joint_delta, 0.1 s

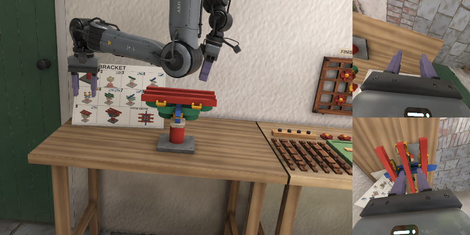R joints 78 8 -116 128 -68 -37 151, 222 -4 297, 12 17 -98, -82 58 0, 31. L joints -6 -5 30 110 -7 -102 -53, 344 406 236, 0 0 -100, 50 87 0, 49. Torso joints 775. Base. Camera -670 707 508, 79 -53 -32, -54 -84 7

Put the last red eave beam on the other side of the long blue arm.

R511583507545516485446500 L499501499500500500501500 B500500500
